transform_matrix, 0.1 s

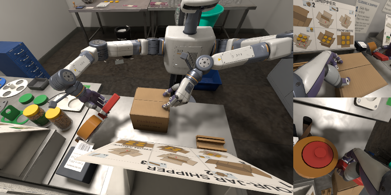R 580 -388 123, 31 82 -48, -52 -28 -81, 16, tips 17 33 123, 20 64 126, 4 63 125, -12 62 122, -27 60 109. L 499 -111 161, 2 -71 -70, -100 -1 -2, 35, tips 18 -12 124, 16 -81 125, 6 -43 73, -10 -41 65, -21 -39 59. Base. Camera 883 -111 635, -63 -14 -76, -16 99 -5
right matrix: 0.797 -0.519 0.309 0.580 -0.501 -0.282 0.818 -0.388 -0.337 -0.807 -0.485 0.123; gripper: 0.016; thumb: 0.017 0.033 0.123; index: 0.020 0.064 0.126; middle: 0.004 0.063 0.125; ring: -0.012 0.062 0.122; little: -0.027 0.060 0.109
left matrix: -0.007 -1.000 0.018 0.499 -0.705 -0.008 -0.709 -0.111 0.709 -0.017 -0.705 0.161; gripper: 0.035; thumb: 0.018 -0.012 0.124; index: 0.016 -0.081 0.125; middle: 0.006 -0.043 0.073; ring: -0.010 -0.041 0.065; little: -0.021 -0.039 0.059
base: 0.000 0.000 0.000

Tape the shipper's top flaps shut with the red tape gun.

right matrix: 0.732 -0.536 0.421 0.594 -0.563 -0.127 0.816 -0.385 -0.384 -0.835 -0.395 0.135; gripper: 0.001; thumb: 0.015 0.061 0.111; index: 0.020 0.044 0.118; middle: 0.004 0.056 0.122; ring: -0.012 0.058 0.121
left matrix: -0.005 -1.000 0.015 0.500 -0.708 -0.007 -0.706 -0.112 0.706 -0.015 -0.708 0.158; gripper: 0.037; thumb: 0.015 -0.011 0.124; index: 0.015 -0.083 0.125
